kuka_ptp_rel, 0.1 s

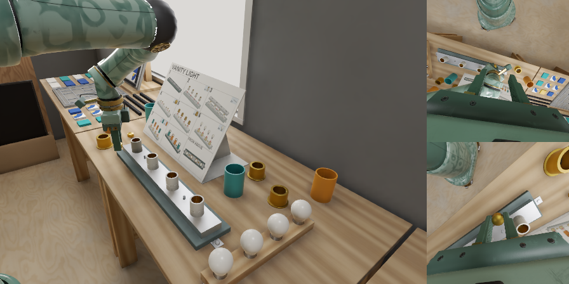R joints 94 21 -120 92 -112 69 -70, 459 -100 892, 2 1 -100, 83 56 2, 24. L joints 125 3 -98 93 150 -99 90, 369 -56 1194, 0 0 -100, 45 89 0, 48. Torso joints 389. Base. Camera -106 -637 1298, 82 33 -48, 38 -92 2

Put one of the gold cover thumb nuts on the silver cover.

R: PTP_REL {A1 2.01, A2 4.55, A3 -2.04, A4 4.10, A5 -0.58, A6 -1.15, A7 -6.42}
R: GRIP(0.0)
